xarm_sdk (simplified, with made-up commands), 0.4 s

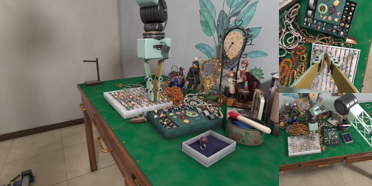R 825 508 60, 0 0 -100, -100 5 0, 13. Camera 429 -107 286, 45 85 -28, 88 -47 -2
arm.set_servo_cartesian([824.8, 508.0, 60.2, 179.8, 0.0, -92.6])
arm.set_gripper_position(62)

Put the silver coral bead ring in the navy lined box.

arm.set_servo_cartesian([824.8, 508.1, 57.8, 180.0, 0.1, -92.6])
arm.set_gripper_position(0)
